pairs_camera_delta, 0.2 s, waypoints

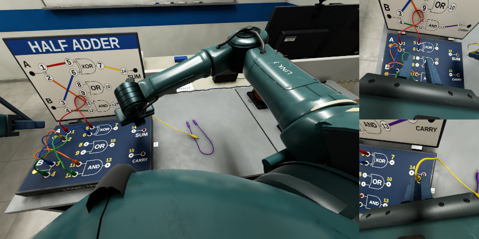R -163 0 505, -23 24 94, 87 -38 31, 11. L -409 15 357, -2 2 100, 100 -1 2, 30. Base. Head -22 50. Camera 536, 0 -64 -77

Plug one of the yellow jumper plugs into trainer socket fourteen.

R: position x=-38 y=+16 z=+27 rotation rx=+6.5 ry=+1.8 rz=+7.6 grip=-11 | L: position x=+0 y=+0 z=+0 rotation rx=+0.0 ry=+0.1 rz=+0.0 | base forward=+0 left=+0 turn_left=+0.0
